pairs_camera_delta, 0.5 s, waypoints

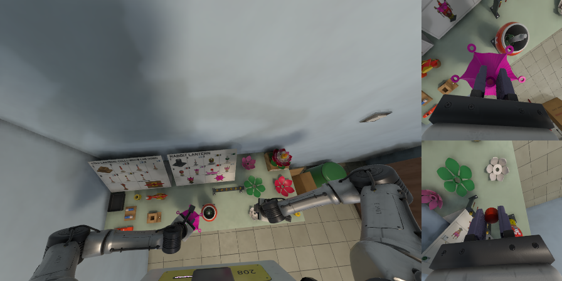R 258 359 737, 0 40 92, -16 90 -40, 25. L -107 401 710, 24 13 96, 75 61 -27, 22. Base. Camera 1058, 0 -40 -91

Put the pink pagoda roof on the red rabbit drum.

R: position x=+0 y=-1 z=+0 grip=-6 | L: position x=+86 y=-37 z=-19 rotation rx=+0.0 ry=+7.1 rz=+15.7 grip=-9 | base forward=+0 left=+0 turn_left=+0.0
